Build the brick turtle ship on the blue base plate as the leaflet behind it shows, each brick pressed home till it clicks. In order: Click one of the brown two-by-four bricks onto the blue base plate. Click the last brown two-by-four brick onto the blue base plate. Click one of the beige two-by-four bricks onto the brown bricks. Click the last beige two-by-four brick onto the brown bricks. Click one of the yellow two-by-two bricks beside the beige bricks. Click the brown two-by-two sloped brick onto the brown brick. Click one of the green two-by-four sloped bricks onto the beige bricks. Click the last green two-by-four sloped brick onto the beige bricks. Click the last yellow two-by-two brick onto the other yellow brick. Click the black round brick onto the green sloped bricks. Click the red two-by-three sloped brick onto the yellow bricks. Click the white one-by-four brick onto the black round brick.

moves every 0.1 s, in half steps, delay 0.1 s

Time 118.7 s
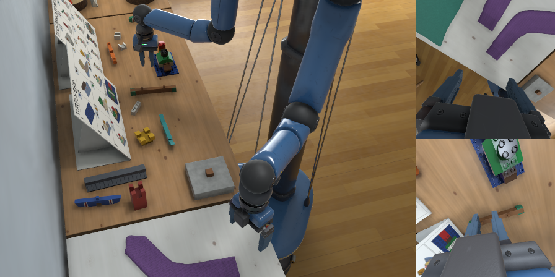C547 R440792626501600501600499496026e513727595 L527753405500600500436500577094e564716473

R473518398500518502500
R473516398498520502500
R475514400498520502500
R476514408498518500500
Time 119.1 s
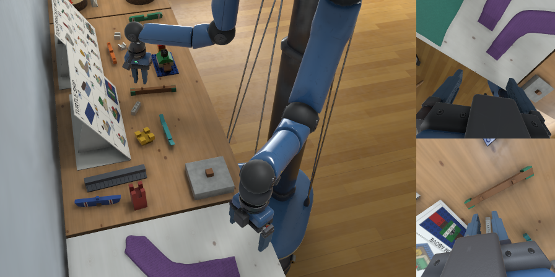C547 R434796603500600501598500482026e513727594 L527753405500600500436500577094e564716473

R479514418498516500500
R484516441498512502500
R489514464498506502500
R496508483
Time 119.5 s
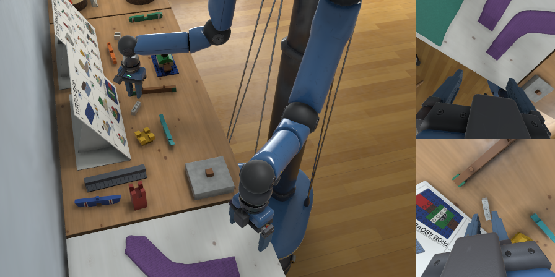C547 R430799587500600501596500472026e509727594 L527753405500600500436500577094e564716473

R499502496
R500500500500500500500
hold
R500502500
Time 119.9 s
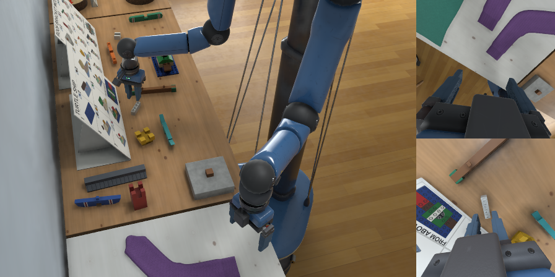C547 R430800586500600500596500471026e508727594 L527753405500600500436500577094e564716473

R500516500
R500530500
R500542500
R500550500
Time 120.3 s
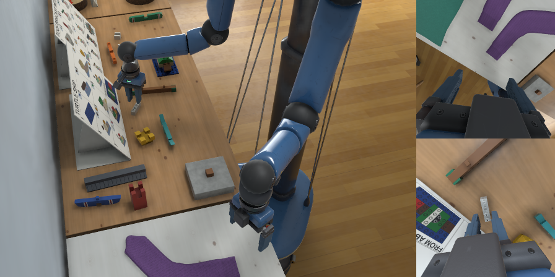C547 R430804586500600500596500471026e508727593 L527753405500600500436500577094e564716473

R500546500
R500536500
R500520500
hold
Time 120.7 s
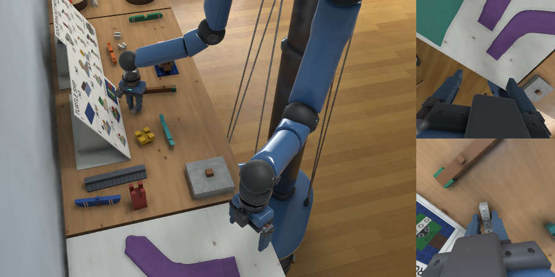C547 R430814586501600500596500471026e504726593 L527753405500600500436500577094e564716473

hold
R500498500500500500474
hold
hold
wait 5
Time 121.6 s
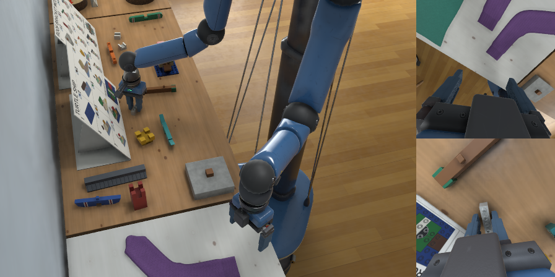C547 R430814586500600500596500471026e504726593 L527753405500600500436500577094e564716473

hold
hold
hold
hold
R500484500
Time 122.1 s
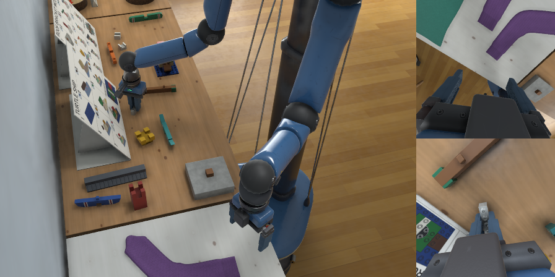C547 R430814586500600500596500471014e504726593 L527753405500600500436500577094e564716473

R500466502
R503444506500502500500
R508428517500508500500
R518436547500518498500
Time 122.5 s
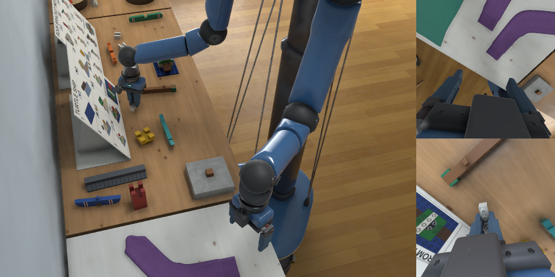C547 R430806587500600500596500471014e507726593 L527753405500600500436500577094e564716473

R526452574500530498500
R529470587500536500500
R530480591502536500500
R532482593502536498500
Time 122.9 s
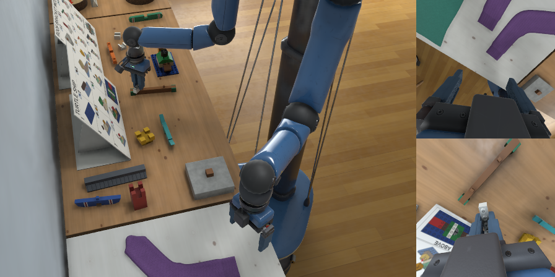C547 R435795601500600500588500452014e514727594 L527753405500600500436500577094e564716473

R534482593500536498500
R532480591500536500500
R532478593502536500500
R532480593502536498500
